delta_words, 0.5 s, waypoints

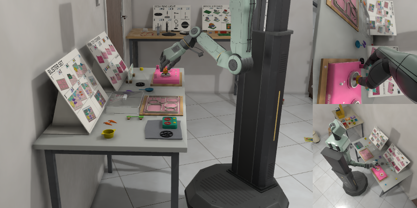R 47 510 1962, -38 80 47, -77 1 -64, 21, tips 19 28 149, 21 82 150, 8 53 77, -13 51 69. Base. Camera 601, 0 35 94, 100 1 0

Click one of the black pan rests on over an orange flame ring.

R left 16 up 4 near 122 ccw 20 open 28t501479500i499521500m500499511r500498510 B500500500
